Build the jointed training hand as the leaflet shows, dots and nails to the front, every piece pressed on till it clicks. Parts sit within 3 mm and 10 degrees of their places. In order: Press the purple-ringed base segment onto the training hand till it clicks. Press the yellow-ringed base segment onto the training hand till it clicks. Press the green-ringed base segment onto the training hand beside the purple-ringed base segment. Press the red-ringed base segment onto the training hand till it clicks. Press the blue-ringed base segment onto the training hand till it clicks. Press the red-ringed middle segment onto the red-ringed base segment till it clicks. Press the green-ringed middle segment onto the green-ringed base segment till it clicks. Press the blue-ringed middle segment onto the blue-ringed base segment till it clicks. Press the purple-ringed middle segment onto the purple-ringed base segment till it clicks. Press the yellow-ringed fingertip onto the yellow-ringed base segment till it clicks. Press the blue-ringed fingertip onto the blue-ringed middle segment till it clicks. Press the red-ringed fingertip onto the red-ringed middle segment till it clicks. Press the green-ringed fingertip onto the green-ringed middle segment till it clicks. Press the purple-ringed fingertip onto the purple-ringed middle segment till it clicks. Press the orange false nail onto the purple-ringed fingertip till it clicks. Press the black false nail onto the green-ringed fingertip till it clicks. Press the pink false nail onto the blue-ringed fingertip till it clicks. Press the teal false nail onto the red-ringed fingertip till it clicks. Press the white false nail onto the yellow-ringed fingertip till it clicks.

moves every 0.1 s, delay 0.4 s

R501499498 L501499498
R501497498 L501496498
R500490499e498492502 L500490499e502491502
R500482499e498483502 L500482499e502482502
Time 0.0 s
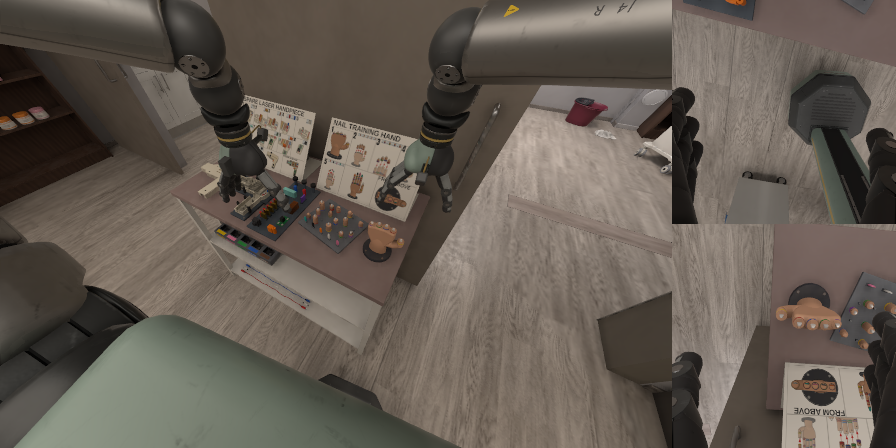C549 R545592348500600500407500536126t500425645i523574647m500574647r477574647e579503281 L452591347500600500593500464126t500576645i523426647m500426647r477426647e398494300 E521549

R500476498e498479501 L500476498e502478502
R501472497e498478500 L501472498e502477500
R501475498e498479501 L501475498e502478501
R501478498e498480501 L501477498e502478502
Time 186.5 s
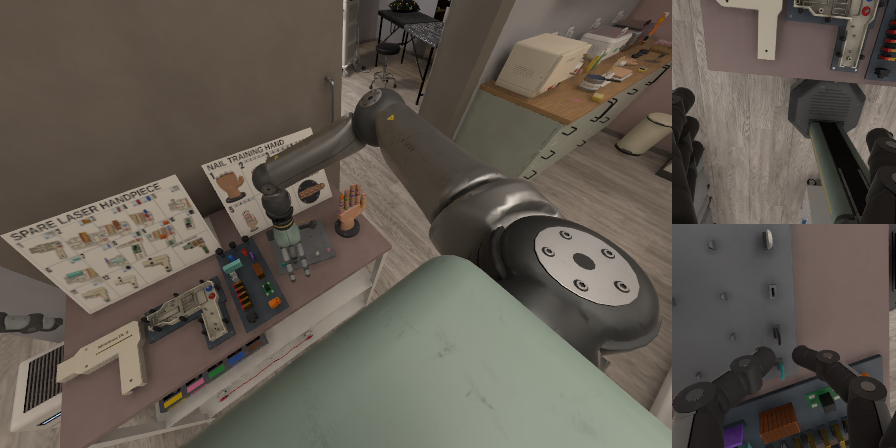C554 R463669343506599485536484408012t500484645i523603629m500514646r477603629e520555352 L376590259501600500582499557126t500576645i523426647m500426647r477426647e384494188 E465553

R501513499500499500500
R501512500
R501510500
R501507499
hold
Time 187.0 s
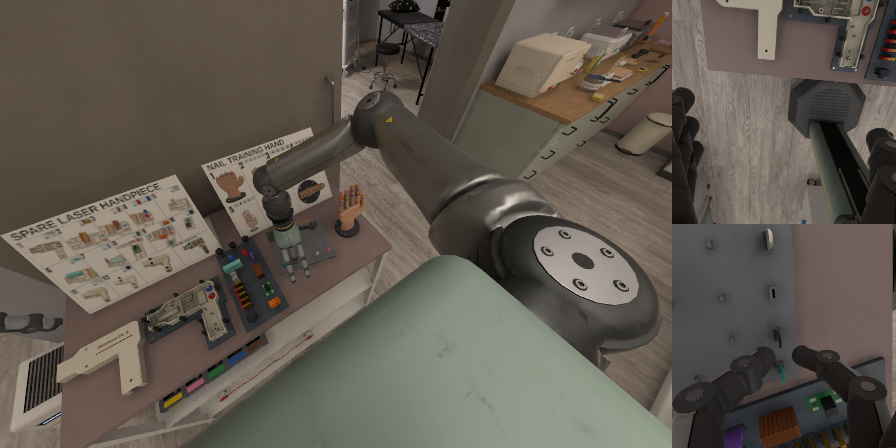C554 R463672343506599485536484408012t500484645i523603629m500514646r477603629e520557352 L376590259501600500582499557126t500576645i523426647m500426647r477426647e384494188 E465553

hold
Rt500502500m500499501
Rt500505500m500496501
Rt500505500
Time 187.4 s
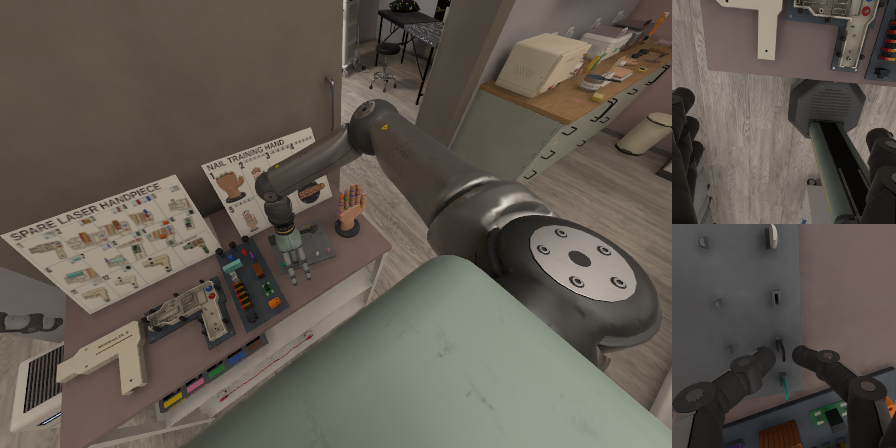C554 R463676343506599485537484408012t500484645i523603629m500514646r477603629e519560351 L376590259501600500582499557126t500576645i523426647m500426647r477426647e384494188 E465553

Rt500505500m500494500
Rt500505500m500494499
Rt500505500m500494499
Rt500503499m500495498r500499500
R502494500t500507496i500495504m500488494r500495504
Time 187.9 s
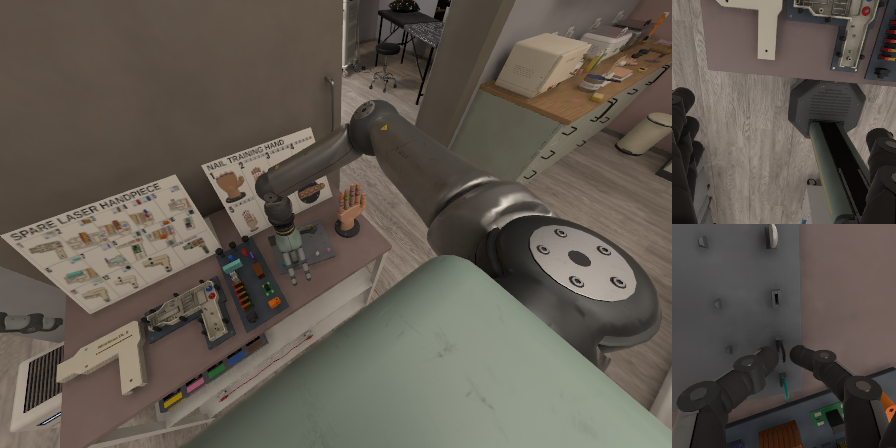C554 R463676343506599485537484408006t500487645i523603629m500511647r477603629e519560351 L376590259501600500582499557126t500576645i523426647m500426647r477426647e384494188 E465553

R503486502t500511494i500494505m500481490r500494505
R509477507500499500500t500512494i500494505m500481490r500494505
R517471512500498500500i500494505r500494505
R524465518500497500500i500494505r500493505
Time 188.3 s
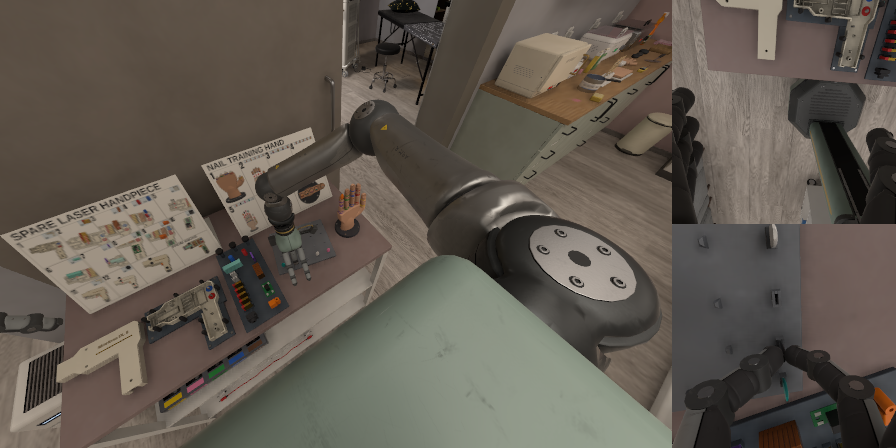C554 R463676343506599485537484408000t500491645i523603629m500508647r477602629e519560351 L376590259501600500582499557126t500576645i523426647m500426647r477426647e384494188 E465553

R527463522500497500500i500493505r500493504e524472504
R529463523500496500500i500493504r500493504
R529463523499496500500i500494504r500493504
R529465523499496499500i500493504r500494504
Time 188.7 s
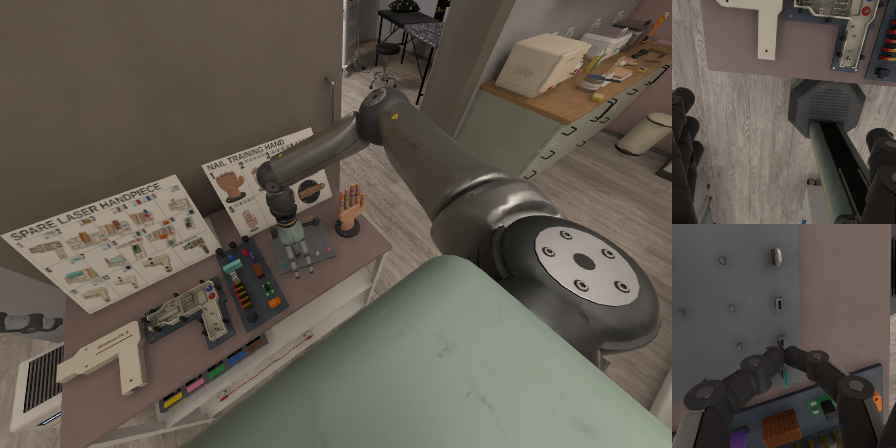C554 R467667346506599486538485409000t500492644i523596635m500507646r477595635e524554353 L376590259501600500582499557126t500576645i523426647m500426647r477426647e384494188 E465553

R528465523500495499500i500493504r500494503
R528464523500495500500i500496502r500494503
R528464522500496500500i500497501r500494503
R528464522500496499500
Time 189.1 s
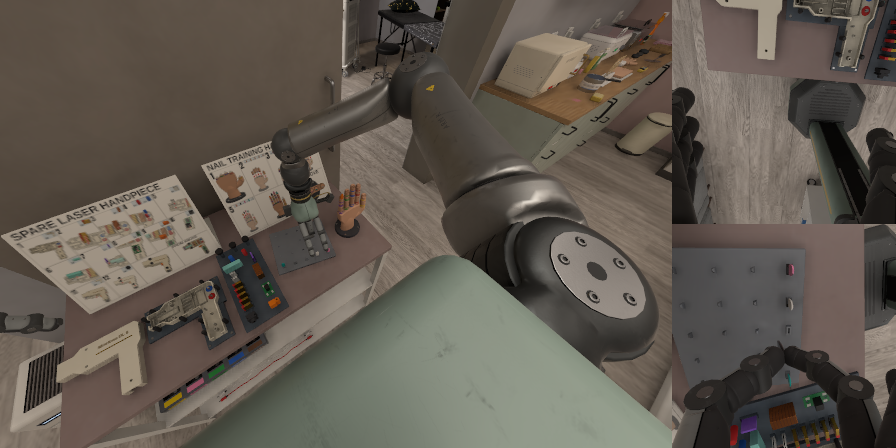C554 R478651356506599486543485411000t500492644i523588640m500506646r477587640e537542354 L376590259501600500582499557126t500576645i523426647m500426647r477426647e384494188 E465553

R528464523500496499500i500497501e514479494
R528465523500496500500i500497501
R527468521500497500500
R524475519500498499500
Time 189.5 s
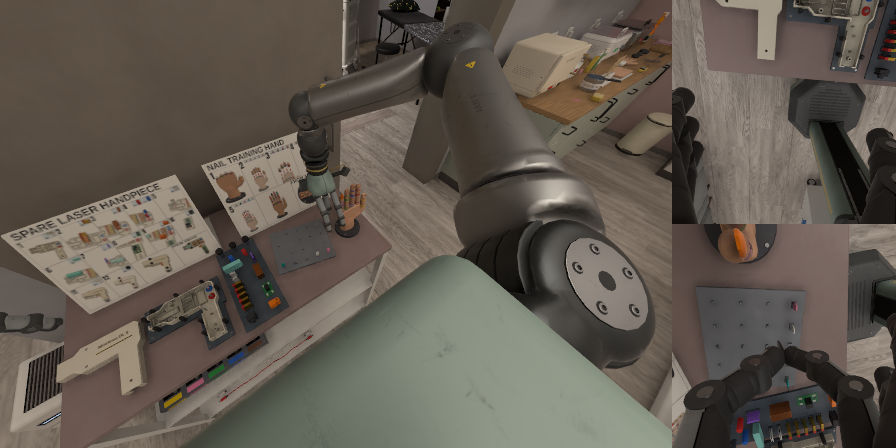C554 R491636367507599486549485414000t500492644i523582644m500506646r477580644e549533353 L376590259501600500582499557126t500576645i523426647m500426647r477426647e384494188 E465553

R521483516500498499500
R514495511
R507504506
R503505501
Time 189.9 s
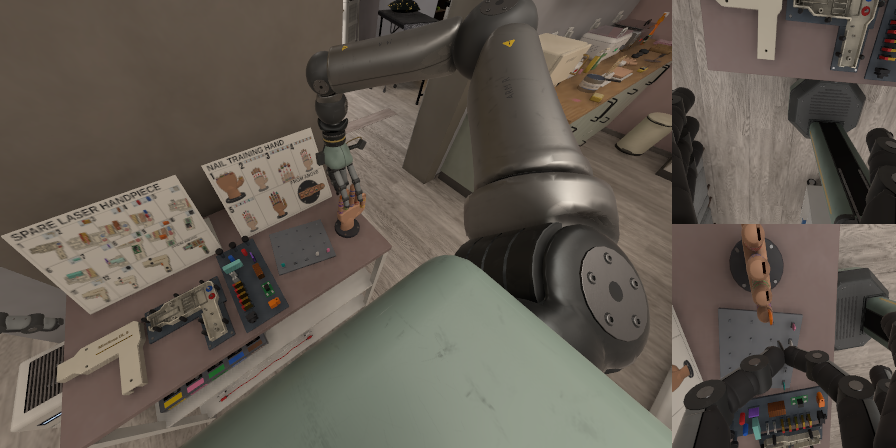C554 R503621377508599487554485417000t500492644i523578645m500506646r477577645e557525350 L376590259501600500582499557126t500576645i523426647m500426647r477426647e384494188 E465553

hold
hold
hold
hold
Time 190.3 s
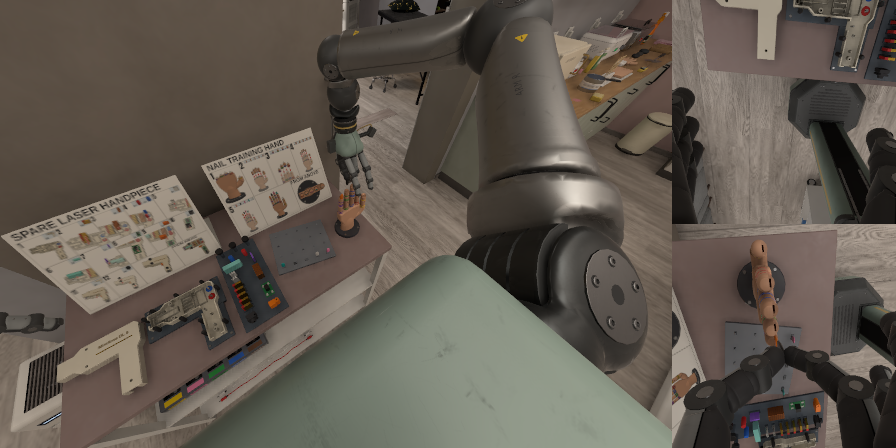C554 R509618382509599487556484418000t500492644i523578645m500506646r477577645e559524350 L376590259501600500582500557126t500576645i523426647m500426647r477426647e384494188 E465553

hold
R500500499
hold
R500499498
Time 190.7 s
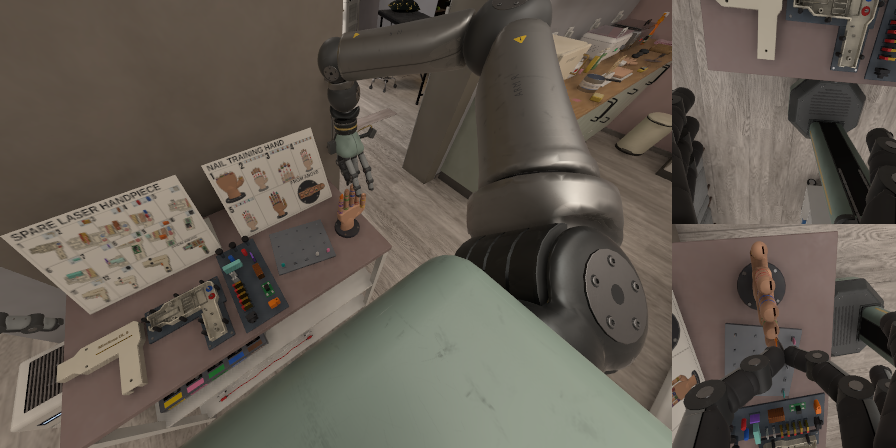C554 R509619382509599487556484418000t500492644i523578645m500506646r477577645e559524350 L376590259501600500582500557126t500576645i523426647m500426647r477426647e384494188 E465553

hold
hold
R501502499
R502504498500501500500
R502506498
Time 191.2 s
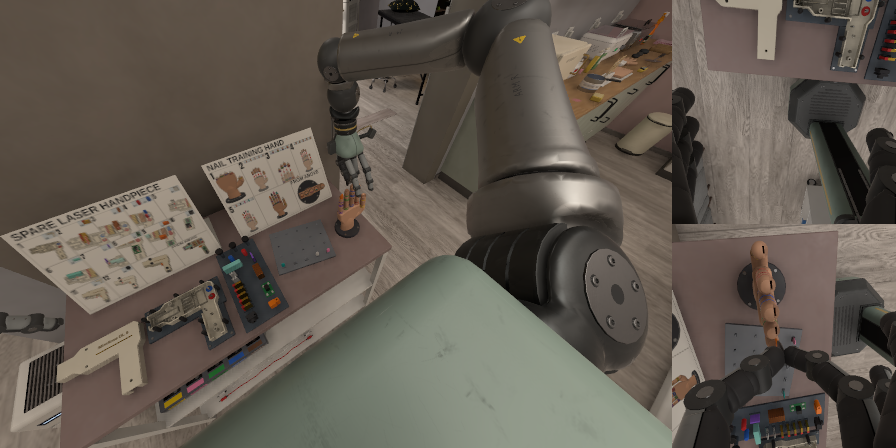C554 R509619382509599487556484418000t500492644i523578645m500506646r477577645e559524350 L376590259501600500582500557126t500576645i523426647m500426647r477426647e384494188 E465553

R502507498
R502507498
R501507498
R500506499
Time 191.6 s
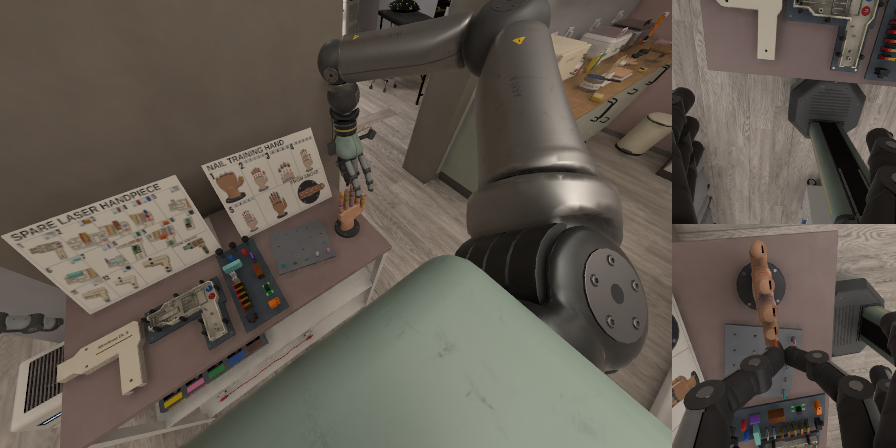C554 R509620382509599487555484418000t500492644i523578645m500506646r477577645e559525350 L376590259501600500582500557126t500576645i523426647m500426647r477426647e384494188 E465553

R500505499
R500503500
R500502500
R500502500
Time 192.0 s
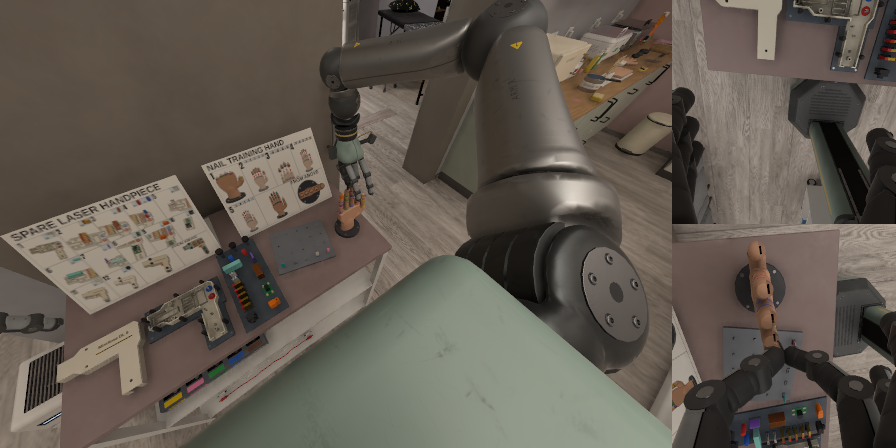C554 R509623382509599487555484418000t500492644i523578645m500506646r477577645e559527350 L376590259501600500582500557126t500576645i523426647m500426647r477426647e384494188 E465553

R500502500
R500502499
hold
R501501499
